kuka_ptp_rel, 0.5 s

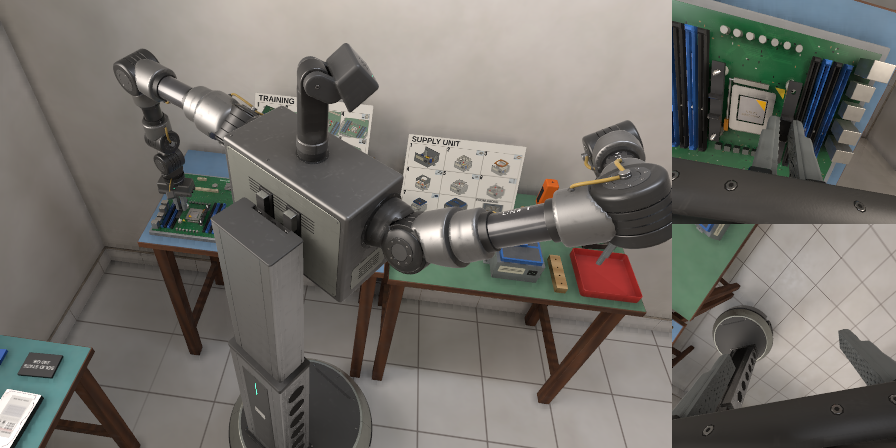R joints -15 130 15 114 -69 33 131, 400 -490 1321, 0 0 -100, 0 -100 0, 110. L joints 40 99 -126 104 -4 -7 120, 53 633 912, 0 0 -100, -57 82 0, 11. Torso joints 931. Base. Camera -523 -547 2129, 53 44 -73, 67 -74 4

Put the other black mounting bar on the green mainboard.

L: PTP_REL {A1 -0.09, A2 -1.09, A3 -0.33, A4 -1.24, A5 0.30, A6 0.85, A7 0.56}
L: GRIP(7.3)
